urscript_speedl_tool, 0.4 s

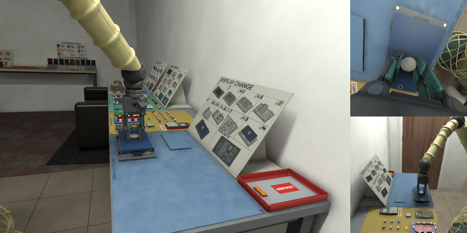R -140 302 749, 0 100 0, -96 0 -29, 35. Base. Camera 354, 2 29 96, 100 -5 0

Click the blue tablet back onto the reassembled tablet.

speedl(in_tool([0.001, 0.000, 0.018, 0.02, -0.03, 0.00]), a=5)
rq_move(193)
set_base([0.000, 0.000, 0.000])
